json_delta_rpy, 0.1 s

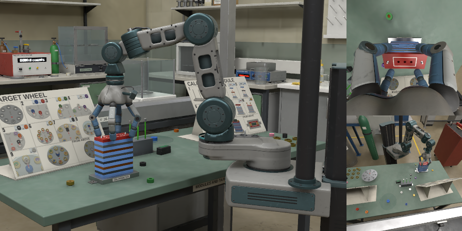R 552 70 1017, 0 0 -100, 96 27 0, 89, tips 0 -53 158, 51 0 158, 0 55 158, -55 0 158. Base. Camera -112 1550 1342, 30 -94 -16, -95 -30 1

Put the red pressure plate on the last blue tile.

{"arm": {"grip": 0.64, "ring": {"ring_x": 0.9, "ring_y": 0.0, "ring_z": 0.0}}}
